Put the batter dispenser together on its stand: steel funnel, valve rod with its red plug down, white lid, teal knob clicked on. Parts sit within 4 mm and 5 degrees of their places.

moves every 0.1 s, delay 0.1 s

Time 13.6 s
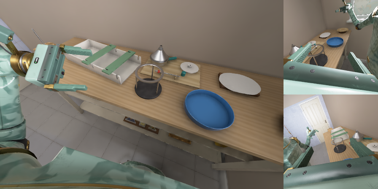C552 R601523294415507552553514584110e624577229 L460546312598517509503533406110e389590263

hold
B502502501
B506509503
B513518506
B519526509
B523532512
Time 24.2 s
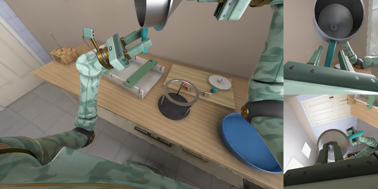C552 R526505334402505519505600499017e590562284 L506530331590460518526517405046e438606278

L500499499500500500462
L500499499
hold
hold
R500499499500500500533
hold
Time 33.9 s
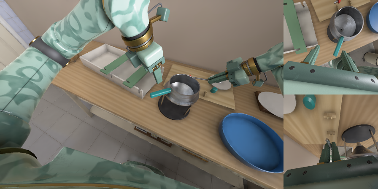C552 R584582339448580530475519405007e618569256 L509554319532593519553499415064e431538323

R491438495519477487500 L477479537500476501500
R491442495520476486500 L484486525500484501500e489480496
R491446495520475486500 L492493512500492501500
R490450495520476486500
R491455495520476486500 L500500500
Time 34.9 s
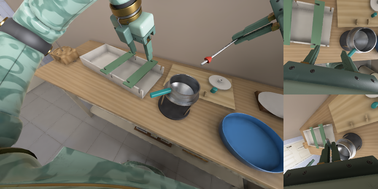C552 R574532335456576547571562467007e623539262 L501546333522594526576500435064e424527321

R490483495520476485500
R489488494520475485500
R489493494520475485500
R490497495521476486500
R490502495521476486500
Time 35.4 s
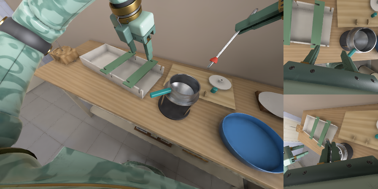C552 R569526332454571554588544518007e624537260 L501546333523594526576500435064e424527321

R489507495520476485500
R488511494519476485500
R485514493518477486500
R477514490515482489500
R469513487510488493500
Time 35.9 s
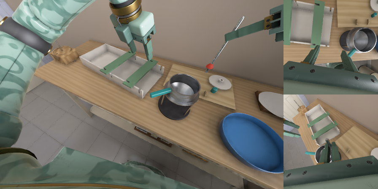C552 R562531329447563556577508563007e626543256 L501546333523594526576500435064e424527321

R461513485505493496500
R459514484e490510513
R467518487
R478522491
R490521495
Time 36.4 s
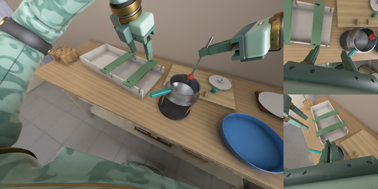C552 R545540322445562556572500570007e623548260 L501546333523594526576500435064e424527321

R497515498
R500508499
hold
hold
hold
R499505499
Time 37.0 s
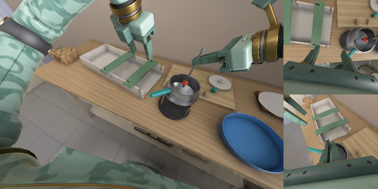C552 R543546321445562556571500570007e623553259 L501546333523594526576500435064e424527321

R498513498
R497522498501500499500
R498528497
R498529497500500499500
R499526498
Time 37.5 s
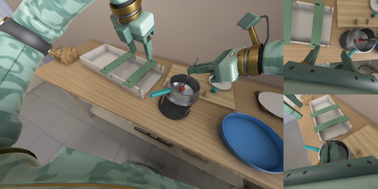C552 R542555321446562556571499570007e624557256 L501546333523594526576500435064e424527321

R500521500
R500517500
R500512499
R500510499
R500510499
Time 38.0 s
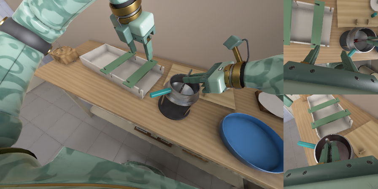C552 R542565320446562556571499570007e624563252 L501546333523594526576500435064e424527321

R500511500
R500510500
R500509500
R500506500
R500504500
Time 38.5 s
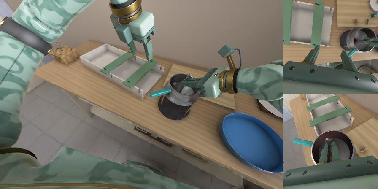C552 R542571321446562556571499570007e624566249 L501546333523594526576500435064e424527321

hold
R500500499
L500500500500499500500
hold
hold
R500500499500500499523
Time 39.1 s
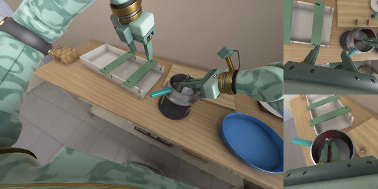C552 R542571321446562556571499570007e624566249 L501547333522594526577500436064e424527321

hold
R500500500
hold
R500499499
R502495497
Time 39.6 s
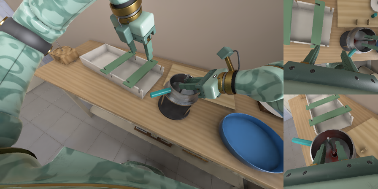C552 R542571321446563556571499570030e624566249 L501546333522594526577500436064e424527321

R505490493
R511480487
R517472484500501500500
R524471487498503500500
R531478495496507500530
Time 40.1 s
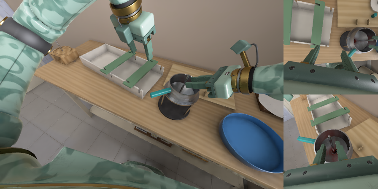C552 R546564316447563557572498570030e627561246 L501546333522594526577500436064e424527321

R540494510493513499500
R548510524491518499500
R553521533490521498500
R555525535489523498500
R556526536488524497500
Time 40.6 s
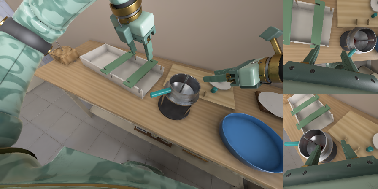C552 R568563323462571559586505550060e631555241 L501547333522594526577500436064e424527321

R556527536488524497500
R556527535488524497500
R556527535488524497500
R555527535489524497500
R554527534489524497500
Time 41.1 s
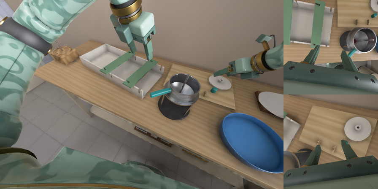C552 R597577342489585552599507509060e628554250 L501546333522594526577500436064e424527321

R552527532489523497500
R547527530490521497500e477489537
R536529525493516497500e478489532
R525528519496510498500e480495525
R514523512498505498500
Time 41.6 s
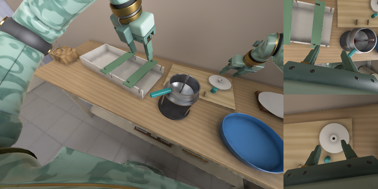C552 R621592359509593536596502471060e618550267 L501547333522594526577500436064e424527321

R505516507
R500509503
hold
hold
R500499499
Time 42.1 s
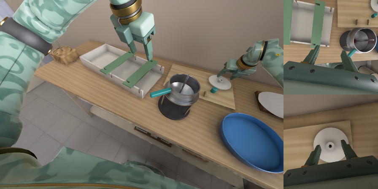C552 R625599362512593534594500467060e613551271 L501547333522594526577500436064e424527321

R500500499500500500490
R500502500
R499506500
R498511500
R498514500
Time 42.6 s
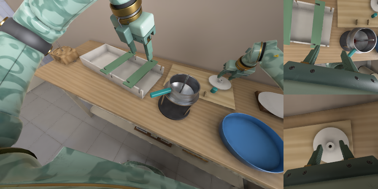C552 R625601362512593534594500467050e613551271 L501547333522594526577500436064e424527321

R498513500
R498509500
R499505500
hold
hold
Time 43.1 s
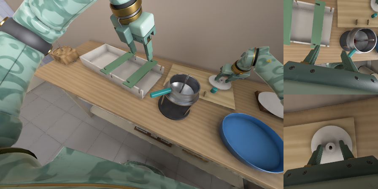C552 R624606363512593534594500467050e612554272 L501547333522594526577500436064e424527321

R500499499500500500460
R500499499500500500460
R500499499500500500471
hold
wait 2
R500494500
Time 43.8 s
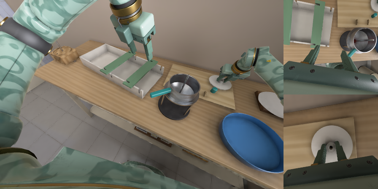C552 R624606362512593534595500467027e612554272 L501547333522594526577500436064e424527321

R499486499
R496474497500499500500
R490463495500497500500
R479457490500492500500
R467455484500488500500
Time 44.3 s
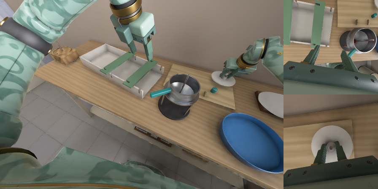C552 R620592360510593535596500472027e616548269 L501547333522594526577500436064e424527321

R458456479500485500500
R452458476500483501500
R449459475499481501500
R449459474499481501500
R449459474500482500500
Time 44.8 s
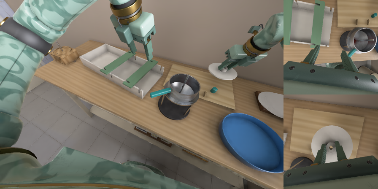C552 R596571348499593536600500502027e622539264 L501547333522594526577500436064e424527321

R449459474500482500500
R449460475499481500500
R448461475499482501500
R448467474500485501500
R448476473500488501500e489489512
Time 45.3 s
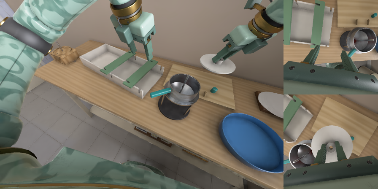C552 R573553336490593534596500529027e621531265 L501547333522594526577500436064e424527321

R448487473500493500500e487496515
R448496474
R454502477
R461504480499499501500
R474505486 L500499499
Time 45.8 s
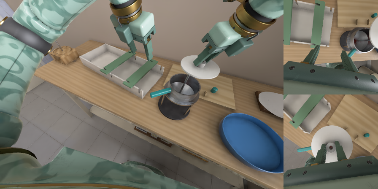C552 R549549323487593534593499537027e614528272 L501546333522594526577500436064e424527321

R486505493
R495503497
hold
hold
hold
R500501500
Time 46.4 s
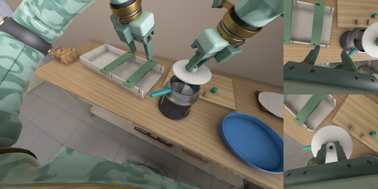C552 R543551320486593533593500538027e611529275 L501546333522594526577500436064e424527321

R500502501
R500505501
R500507501
R500511500
R500513500
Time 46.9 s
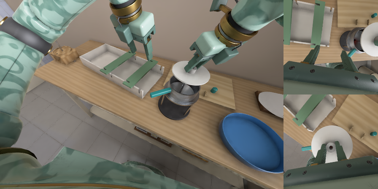C552 R543553321486593533593500538027e611530275 L501546333522594526577500436064e424527321

R500517500
R500519499
R500519499
R500516499
R500513500
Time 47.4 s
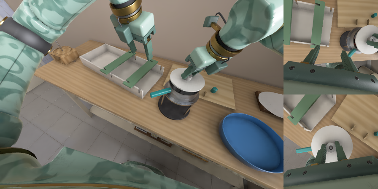C552 R543562321486593533593501538027e612536274 L501546333522594526577500436064e424527321

R500509500
R500506499
R499503499
R499502499
hold
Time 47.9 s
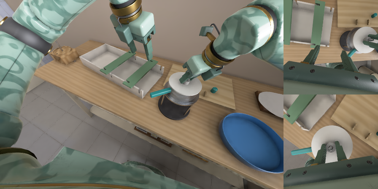C552 R543567321486593533593500538027e613539274 L501546333522594526577500436064e424527321

R500501500
hold
R500499500
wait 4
R500500499500500500523
hold
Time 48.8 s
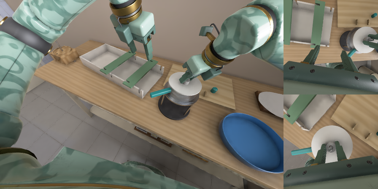C552 R543567321486593533593501538027e613539274 L501546333522594526577500436064e424527321

hold
hold
R500498499
R500493499
R500486498
R500473497
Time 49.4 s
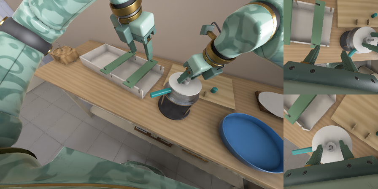C552 R543565321486593533593501538050e613538274 L501546333522594526577500436064e424527321

R504464497500501500500
R512465500500503500500
R524476505500507500506
R539496511499512500500
R551514517499516500500
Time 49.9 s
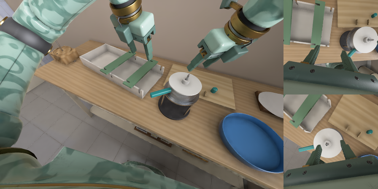C552 R553552323489594533596501528056e616529270 L501546333522594526577500436064e424527321

R556526520500518500500
R557532520500519499500
R556536519500518499500
R555539519500517499500
R553542518500517499500
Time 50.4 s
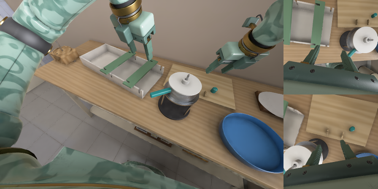C552 R582568334500594534600501497056e624538260 L501546333522594526577500436064e424527321

R551544517500517499500
R548544517500516500500
R543544516500514500500e499524496
R534542514501510499500
R522538511501507499500
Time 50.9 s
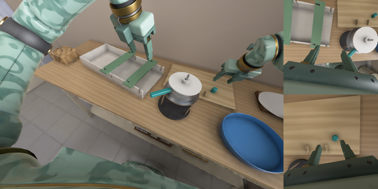C552 R603589341508594532596501473056e625546257 L501546333522594526577500436064e424527321

R511526507
R503516504
R500507502
hold
hold
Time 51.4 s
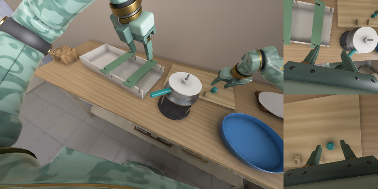C552 R608599344510594532595500469056e624553258 L501546333522594526577500436064e424527321

R499502499500500500494
R499505499
R499510500
R499514500
R498516500
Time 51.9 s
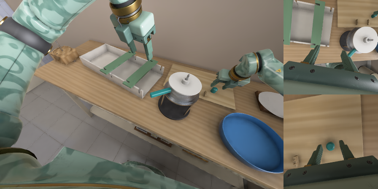C552 R607603345510594532595500469050e623555257 L501546333522594526577500436064e424527321

R498516499
R498512499
R499508499
hold
hold
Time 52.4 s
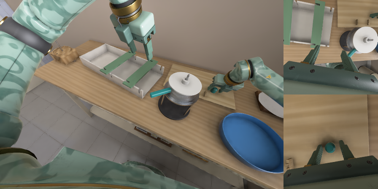C552 R607609344510594532595500469050e623557257 L501546333522594526577500436064e424527321

R500499500500500500460
R500499500500500500460
R500500499500500500460
R500500499500500500490
R500500499500500500490
R499500500500500500490
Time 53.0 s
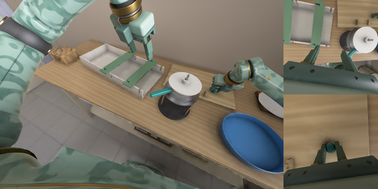C552 R607609344510594532595500469027e623557257 L501546333522594526577500436064e424527321

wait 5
R500495499
R500488499
R498476499500499500500
R492466497500498500500
R483459494500495500500
